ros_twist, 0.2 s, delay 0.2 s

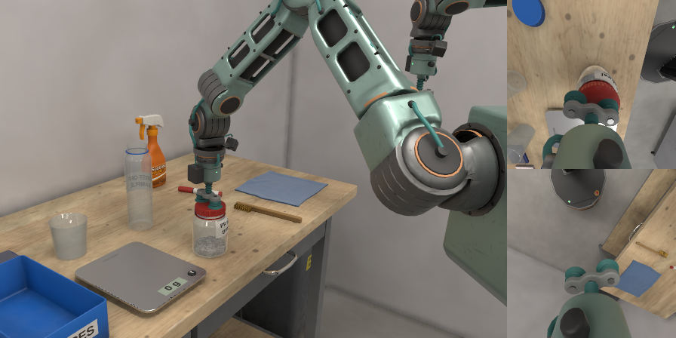R 456 19 1244, 0 0 -100, 0 100 0, 40. L 462 490 1012, 0 2 -100, -85 -53 -1, 0. Camera -448 586 1412, 92 -20 -33, -20 -98 4

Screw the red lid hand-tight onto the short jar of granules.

right_twist: {linear: {x: 0.000, y: 0.000, z: 0.000}, angular: {x: 0.00, y: 0.00, z: 0.00}}
right_gripper: {position: 0.040}
left_twist: {linear: {x: 0.001, y: -0.015, z: -0.003}, angular: {x: 0.00, y: 0.01, z: -1.73}}
left_gripper: {position: 0.000}
